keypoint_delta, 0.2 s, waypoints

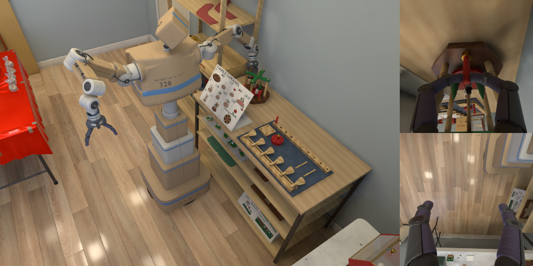R -478 1070 992, 0 100 0, 85 0 52, 126, tips 0 -74 146, 0 74 147. L 435 1323 1883, 8 93 -37, 98 -1 19, 9, tips 0 13 129, 0 -12 130. Base. Camera 1417, 1 72 70, 100 -2 0

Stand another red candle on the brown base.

R499500500501501499501501499i500500500 L500500500505501501496501499t500502500i500498500 B500500500
